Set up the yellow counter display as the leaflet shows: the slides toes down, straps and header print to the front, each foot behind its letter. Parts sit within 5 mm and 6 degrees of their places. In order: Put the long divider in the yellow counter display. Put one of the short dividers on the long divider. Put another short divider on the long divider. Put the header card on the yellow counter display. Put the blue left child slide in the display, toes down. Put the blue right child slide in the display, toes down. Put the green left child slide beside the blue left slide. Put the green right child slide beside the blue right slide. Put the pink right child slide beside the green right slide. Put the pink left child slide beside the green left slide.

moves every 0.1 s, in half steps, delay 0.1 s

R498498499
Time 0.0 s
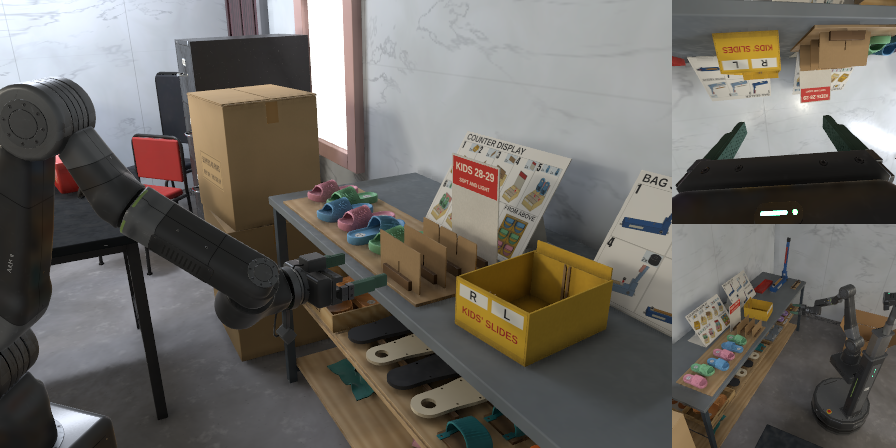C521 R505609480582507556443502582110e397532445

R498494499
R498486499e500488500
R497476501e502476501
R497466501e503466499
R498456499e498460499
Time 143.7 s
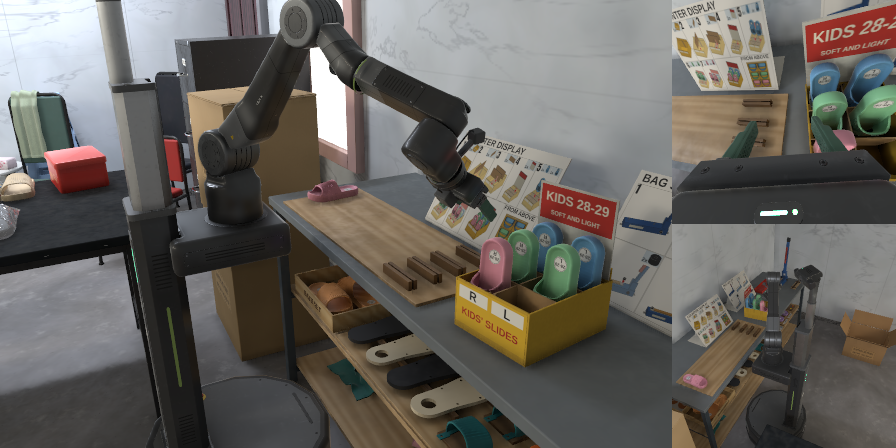C521 R567601532550569552557519420077e485506558

R482508610508492520500
R476510610508492520500
R472514609506492519500
R468514608504492518500
R465516606506492521500
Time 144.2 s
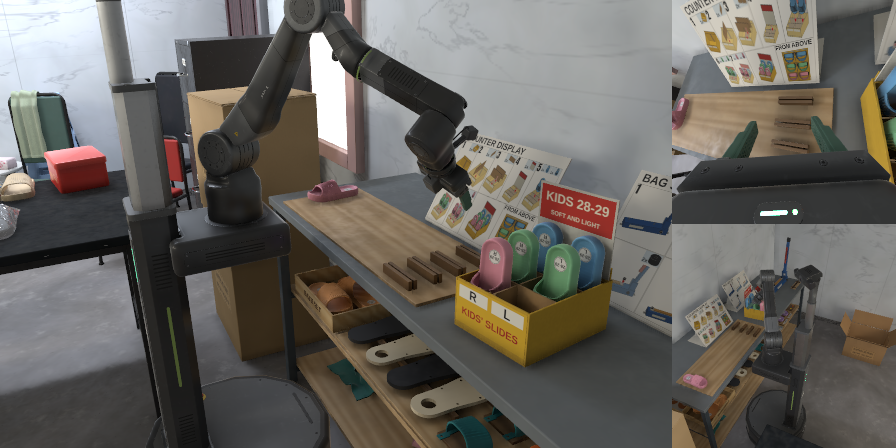C521 R560605565532573560557536426077e487498574

R461516603503492522500
R458516602503492522500
R452516600501492522500
R450518599501492523500
R448516599501492523500
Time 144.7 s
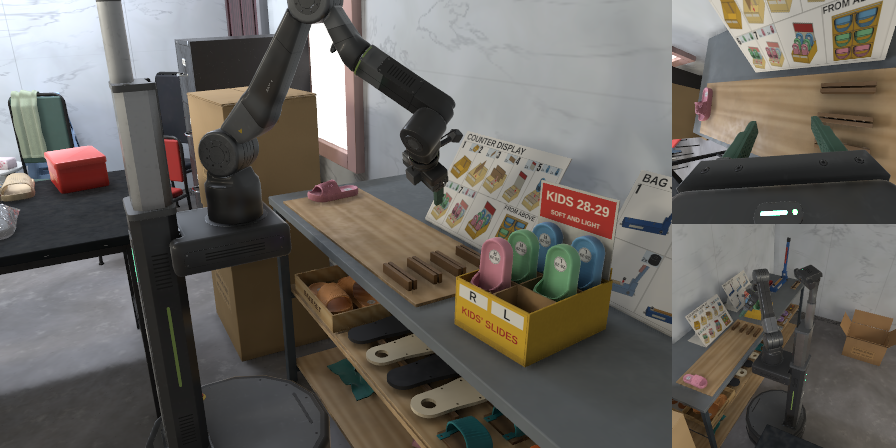C521 R548610593511577563553549431077e487494588

R445516595498490525500
R444518593496490526500
R445520595494490525503
R449520597491490527500
R453518598489490528500
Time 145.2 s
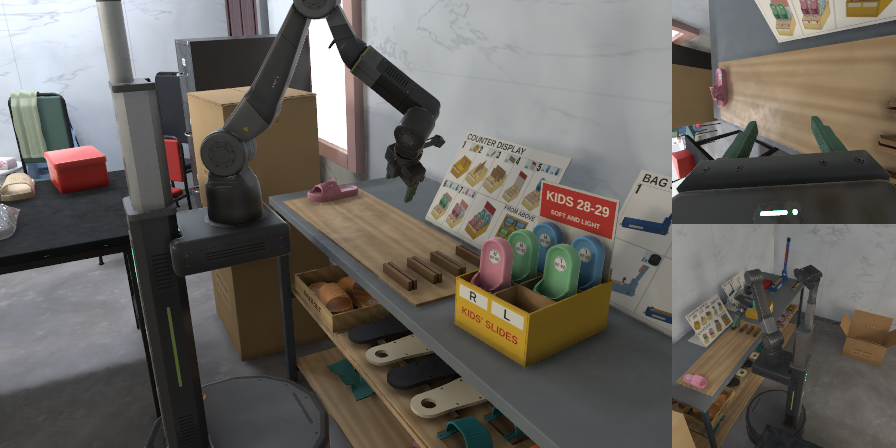C521 R534615620487580559546558432077e489493603

R459520598487490527500
R467520599485490527500
R479520601483490526500
R487518601482490523500
R494518601481490519500
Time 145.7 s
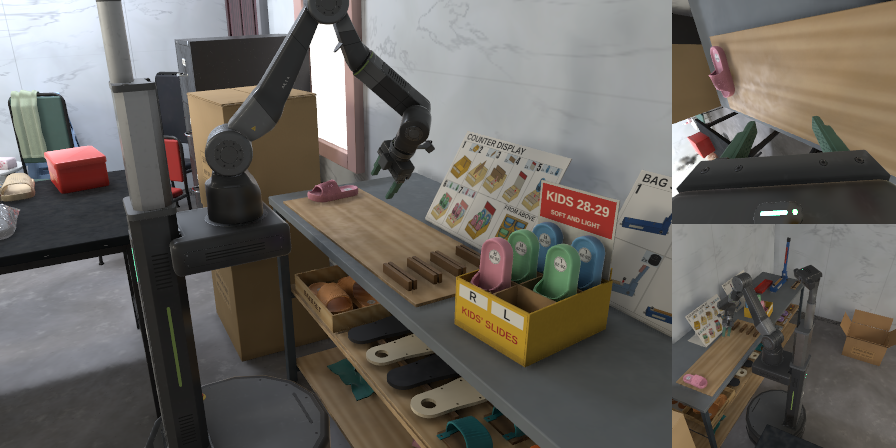C521 R527621644463581546538558428080e493496619

R501518599480492516500
R503518600480492515500
R503516600479492512500
R501516599480494510500
R498516601480494508500
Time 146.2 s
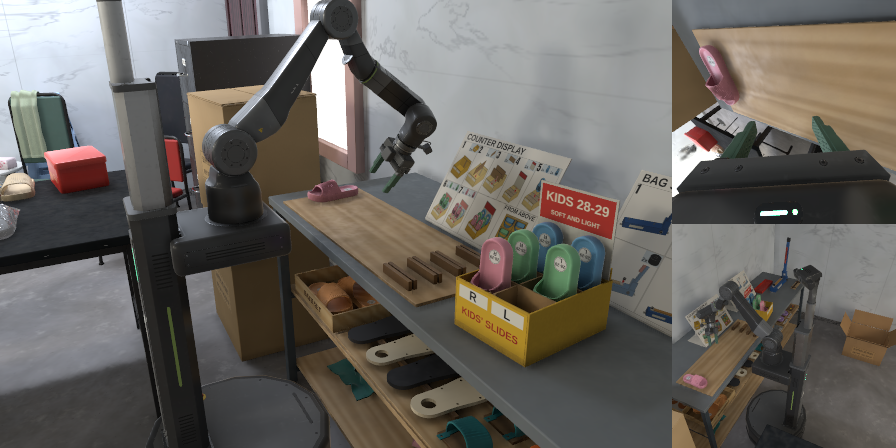C521 R527626673448582525536548420080e497506642

R494516601478494508500
R490516600477496505500
R486516599478496501500
R480516599478496501500
R474516597479496499500
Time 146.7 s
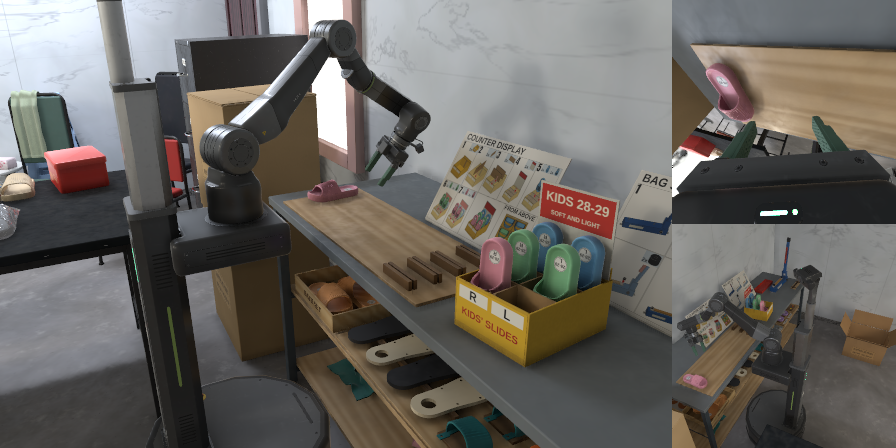C521 R524631704443582502539529413080e495522668

R470516595480496497500
R465516594480496497500
R459518590478496495500
R455518584479498493500
R453516577483498494500
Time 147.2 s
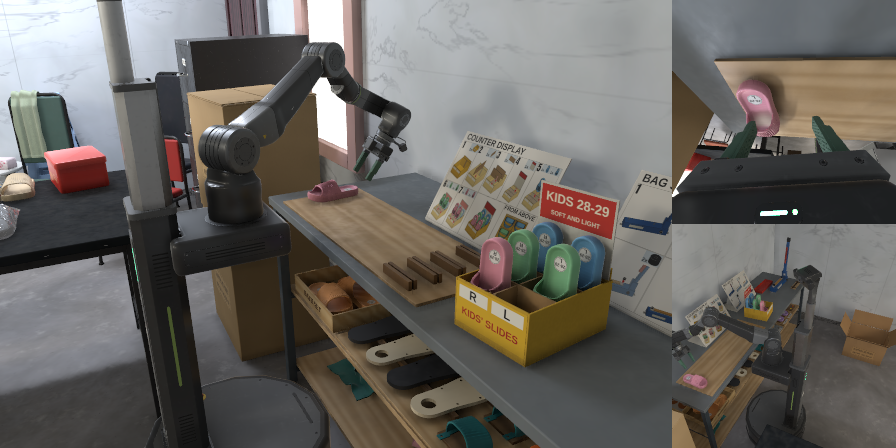C521 R516635727446583484543511410080e489534684

R460516558487498494500
R470514539491500495500
R484508518
hold
R499498497500500500500
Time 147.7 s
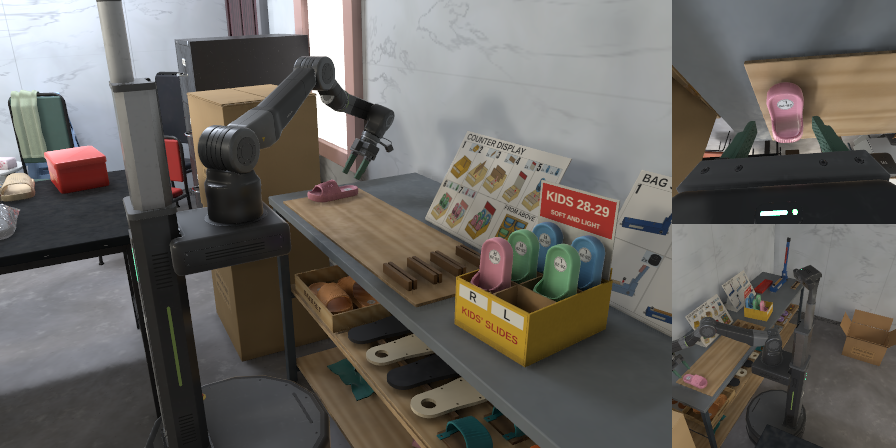C521 R508639740449583476544500410080e482545694

hold
hold
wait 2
R499498496
R500498494
hold
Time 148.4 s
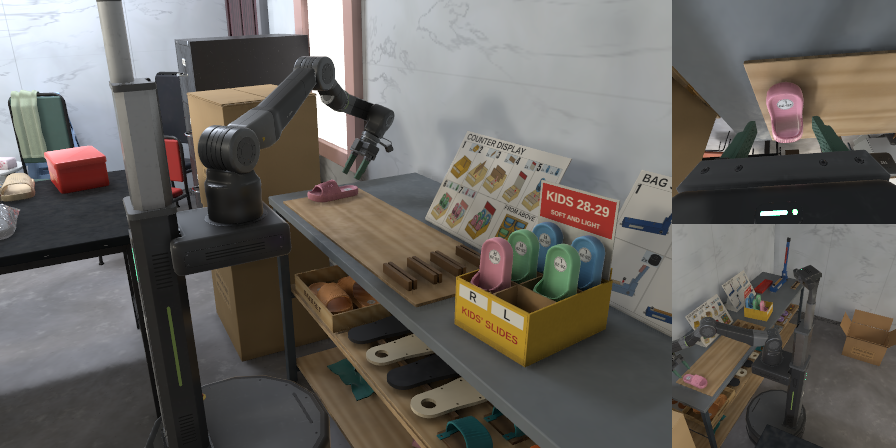C521 R508639739449583476544500410080e482544694

hold
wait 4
R481516487
R465534478500498500500
R463544477
R470546482
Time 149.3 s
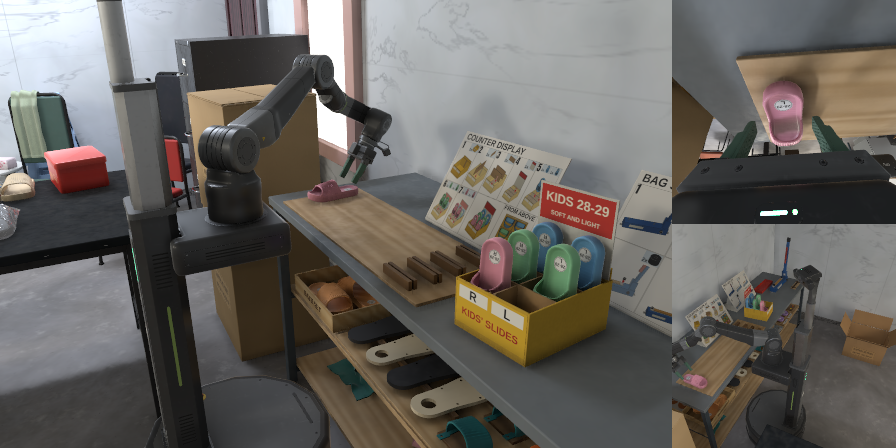C521 R503645736450583475544500410080e480543695

R479544487
R486536491
R492520493
hold
hold
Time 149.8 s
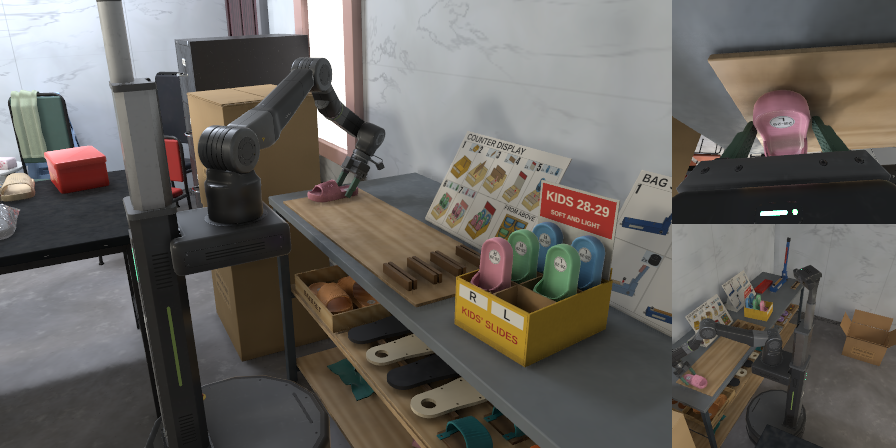C521 R499654734450583475544500410080e479546696

R499498497501498498460
R499498497500498500460
R498498499500500500460
R501498498500500500470
hold
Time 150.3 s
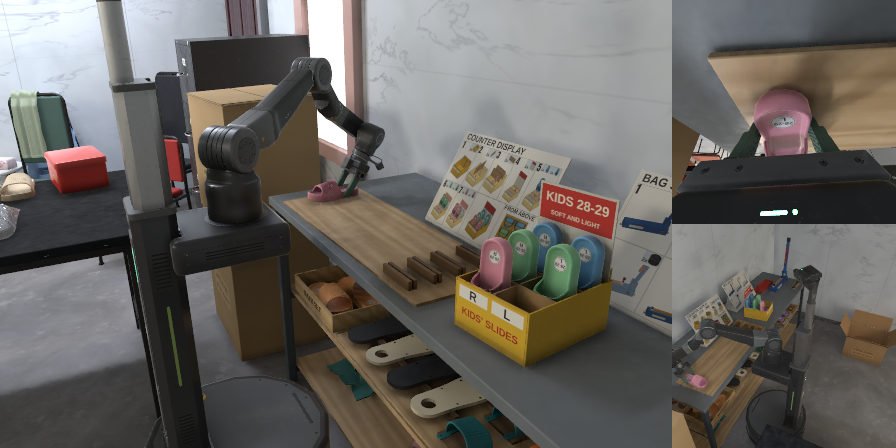C521 R499654734450583475545500411062e479546696

hold
hold
hold
hold
hold
